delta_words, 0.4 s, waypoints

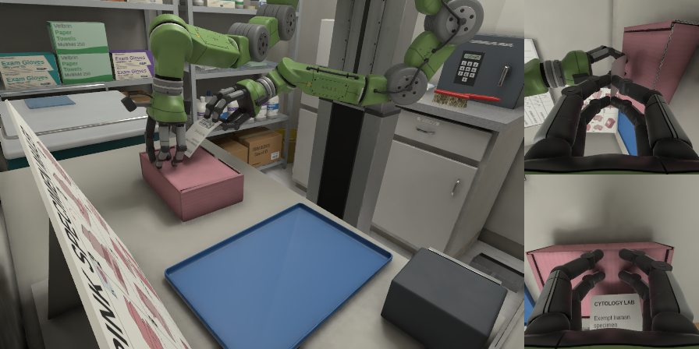R -208 312 659, -12 99 -9, -61 0 79, 21, tips 19 -18 147, 18 18 147, -18 18 146, -18 -18 146. L -104 240 745, -72 34 -60, 26 94 22, 0, tips 18 5 145, 18 -6 146, -18 -6 146, -18 4 145. Base. Camera 1279, 2 46 89, 100 -5 0

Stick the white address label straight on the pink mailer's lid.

R right 2 down 13 away 1 tipaway 0t500500500i500500500m500502502r500494503 L right 1 up 3 tipnear 1 cw 1 tipleft 1 open 1t500486492i500522488m500521488r500478487 B500500500
